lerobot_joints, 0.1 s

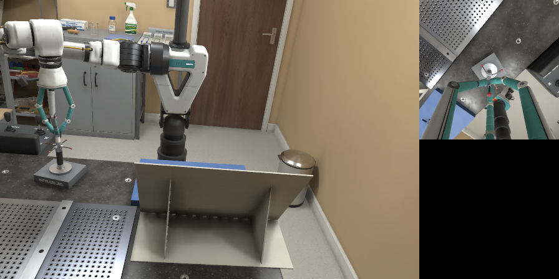R joints 122 79 -98 103 -81 106 18, 439 -405 174, 0 0 -100, -99 -11 0, 7, tips 0 -9 200, 10 3 199, -7 7 200. Torso joints 283. Base. Camera 1461 -139 680, -87 19 -45, 15 98 11
{"j1.pos": 122.2, "j2.pos": 79.1, "j3.pos": -98.4, "j4.pos": 103.0, "j5.pos": -81.0, "j6.pos": 106.3, "j7.pos": 18.3, "grip.pos": 4, "thumb_x.pos": 0.0, "thumb_y.pos": -9.0, "thumb_z.pos": 199.5, "index_x.pos": 10.3, "index_y.pos": 2.8, "index_z.pos": 199.1, "middle_x.pos": -6.9, "middle_y.pos": 7.2, "middle_z.pos": 199.5, "t1.pos": 283.3, "forward.pos": 0.0, "left.pos": 0.0, "turn_left.pos": 0.0}

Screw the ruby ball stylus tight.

{"j1.pos": 122.2, "j2.pos": 79.1, "j3.pos": -98.4, "j4.pos": 102.9, "j5.pos": -81.0, "j6.pos": 106.5, "j7.pos": 18.5, "grip.pos": 0, "thumb_x.pos": 0.0, "thumb_y.pos": 2.0, "thumb_z.pos": 195.5, "index_x.pos": -6.7, "index_y.pos": 2.8, "index_z.pos": 194.1, "middle_x.pos": 1.1, "middle_y.pos": -6.8, "middle_z.pos": 194.5, "t1.pos": 283.3, "forward.pos": 0.0, "left.pos": -0.1, "turn_left.pos": 0.0}
